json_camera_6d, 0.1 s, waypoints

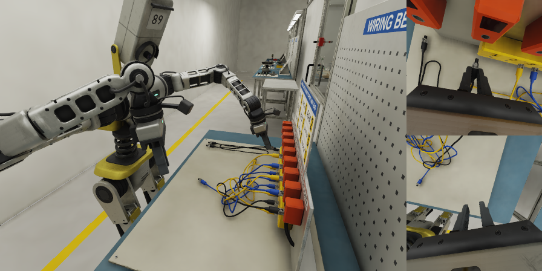R -93 71 531, 19 90 39, 13 37 -92, 24. L 296 47 1025, 41 88 24, -29 37 -88, 14. Base. Camera 530, 0 -92 -38
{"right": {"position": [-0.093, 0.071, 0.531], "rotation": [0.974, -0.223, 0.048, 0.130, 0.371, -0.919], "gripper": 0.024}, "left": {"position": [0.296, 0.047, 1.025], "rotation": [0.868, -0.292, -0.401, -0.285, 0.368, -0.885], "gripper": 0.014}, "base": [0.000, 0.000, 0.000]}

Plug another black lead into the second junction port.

{"right": {"position": [-0.092, 0.070, 0.531], "rotation": [0.973, -0.227, 0.045, 0.130, 0.376, -0.917], "gripper": 0.024}, "left": {"position": [0.271, 0.071, 0.981], "rotation": [0.872, -0.295, -0.391, -0.274, 0.367, -0.889], "gripper": 0.000}, "base": [0.000, 0.000, 0.000]}
